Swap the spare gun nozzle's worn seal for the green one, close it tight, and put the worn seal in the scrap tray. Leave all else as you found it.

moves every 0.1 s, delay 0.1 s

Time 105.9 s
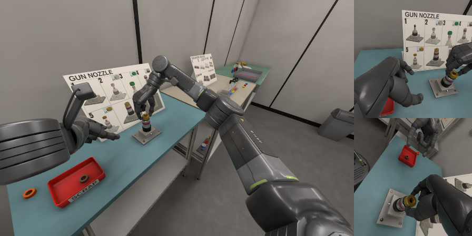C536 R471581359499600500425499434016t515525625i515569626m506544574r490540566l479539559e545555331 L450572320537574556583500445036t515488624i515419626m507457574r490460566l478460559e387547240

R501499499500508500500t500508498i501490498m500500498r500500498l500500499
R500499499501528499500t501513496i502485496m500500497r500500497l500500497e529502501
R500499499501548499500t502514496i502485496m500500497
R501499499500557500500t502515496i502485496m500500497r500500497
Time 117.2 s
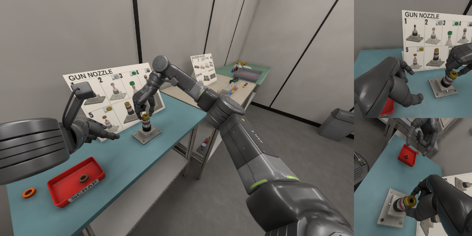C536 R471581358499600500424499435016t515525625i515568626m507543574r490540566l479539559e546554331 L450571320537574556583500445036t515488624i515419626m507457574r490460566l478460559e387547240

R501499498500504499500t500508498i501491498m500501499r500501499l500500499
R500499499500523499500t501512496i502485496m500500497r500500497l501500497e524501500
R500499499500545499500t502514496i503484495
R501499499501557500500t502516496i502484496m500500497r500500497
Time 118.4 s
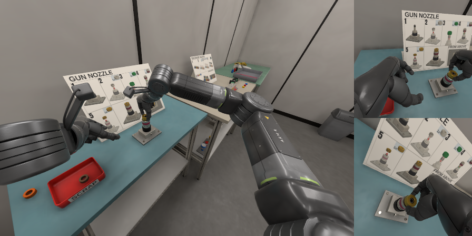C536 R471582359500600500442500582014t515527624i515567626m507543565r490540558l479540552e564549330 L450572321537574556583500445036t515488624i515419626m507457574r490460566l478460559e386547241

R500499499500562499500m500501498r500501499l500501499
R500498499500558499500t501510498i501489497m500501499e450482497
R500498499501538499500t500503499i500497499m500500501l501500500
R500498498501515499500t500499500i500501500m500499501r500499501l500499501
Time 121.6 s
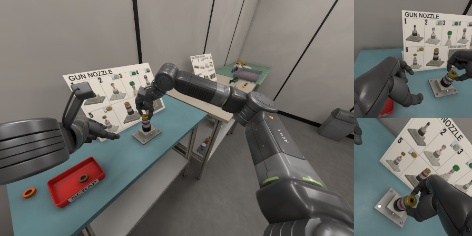C536 R471582359501600500419501559014t514527624i516567625m506544567r491540560l479539554e567548330 L450571320537574556583500445036t515488624i515419626m507457574r490460566l478460559e386547240

R500499499500560500500m500500497r499501498
R500499499501562500500
R500498499501563499500t502513497m500501498l500501499
R500498498501553499500r500501499
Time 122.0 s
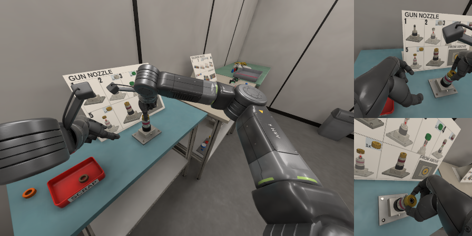C536 R471582359500600499485501599014t515526624i516567625m506544564r490541558l479540552e556543330 L450571320537574556583500445036t515488624i515419626m507457574r490460566l478460559e386547241

R500498498501531499500
R500498498501512500500
Rt503513497r500501499l500501499
hold
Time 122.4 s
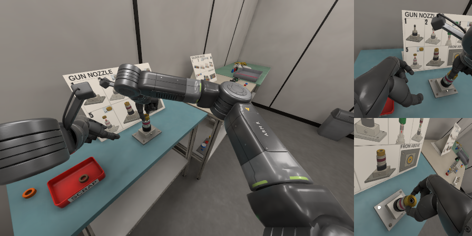C536 R471581358500600500523500597015t515526624i516567625m506545563r490541557l479541551e545542330 L450571320537574556583500445036t515488624i515419626m507457574r490460566l478460559e387547240

Rt502511498i501488497
R500498499500499500500t500504499i500495499
R500498499500498500500t499500500i500501500r500499501l500499501
R500499499500497500500t500499500
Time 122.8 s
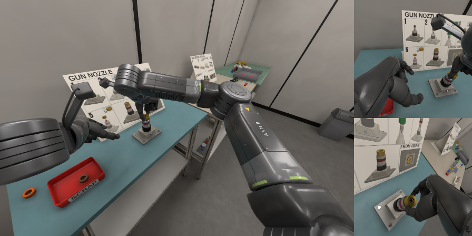C536 R471581359500600500522500598016t515526624i515568625m506545563r490542556l478542551e544542330 L450571320537574556583500445036t515488624i515419626m507457574r490460566l478460559e386547240

R500499499500495500500t500498500i501502500
R500499499500478500500t500497500i501502500e519501501
R500499499500457500500t500496500i501503500
R502499499500442500500t500497500i500503500m500500501r500500501l501500501
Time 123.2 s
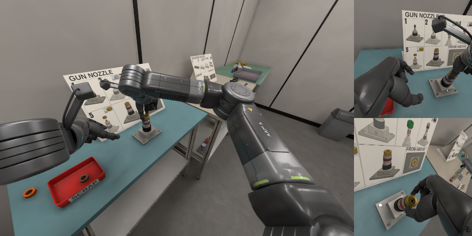C536 R471582359500600500503500600019t515523624i516570626m506545563r490541557l478541552e547542330 L450572320537574556583500445036t515488624i515419626m507457574r490460566l478460559e387547241

R502499499500438500500i499502500m500499506r500500502l500500503e546514499
R501499500500439501500m500498507r500499506l500499503
R500498499500442501500m500499507l501497504
R500499499500445501500m500500506r500500503l501498503
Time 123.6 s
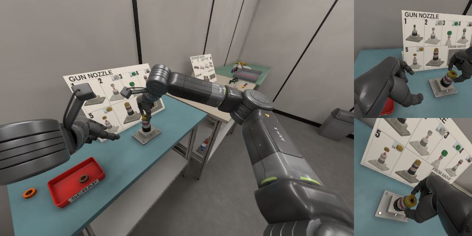C536 R471582359501600500431501572022t515521624i515573626m506543569r490540561l478540554e563547330 L450572321537574556583500445036t515488624i515419626m507457574r490460566l478460559e386547241

R500498499500445501500r500500502l501499503
R500499500500445501500r500500502
R500499500500444501500m500501501l500500502
R500499499500443500500t500503500i500496500m500500501r500500502l500500502e465506504
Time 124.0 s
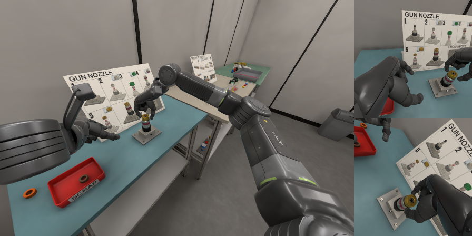C536 R471582359501600500400501508022t515521624i515573626m506543573r490540564l479539558e565553331 L450572321537574556583500445036t515488624i515419626m507457574r490460566l478460559e386547241

R500499498500440500500t500505500i500494500
R499498498500443501500
R499498498500464501500t500504500i500499500
Rt500499500i500497499
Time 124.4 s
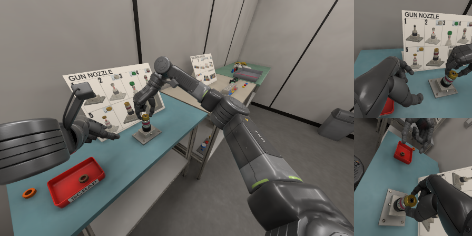C536 R471582359499600500421499438017t515524624i515569626m506543574r490540566l479539559e549554332 L450572320537574556583500445036t515488624i515419626m507457574r490460566l478460559e386547240

R501498499501499499500t500506499i501493498m500500499r500500499l500501499
R501499499500508499500t500510498i501488497m500500497r500500497l501500497
R501500499500528499500e529502501
R501499499500547500500t501510498m500500497r500500497l501501497
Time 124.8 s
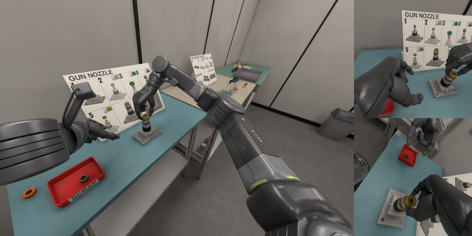C536 R471581359500600500421500439015t514525624i515567625m507543572r490540564l479539558e545554332 L450571320537574556583500445036t515488624i515419626m507457574r490460566l478460559e386547241

R501499499501557500500i502489498m500500497r500500497l501501497
R501499499500558501500t502512497i502487497m500500497e543493495
R501499499500556501500t503513497i502485496m500500497r500500497l500500498
R501499499500554501500m500500497r500500497l500500498
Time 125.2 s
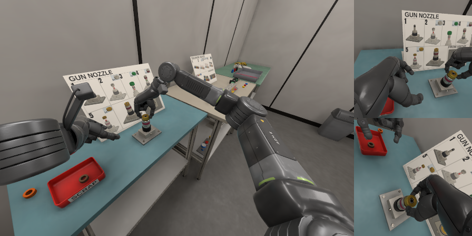C536 R471582359501600500400501507014t514526624i516567625m507543569r491540561l480540554e562554331 L450572320537574556583500445036t515488624i515419626m507457574r490460566l478460559e386547241

R500500499501554500500m500500497l500500498
R500499499501554500500m500500497r500501498l500501498
R500499498501556500500
R500499499500559500500m500501498r499501499
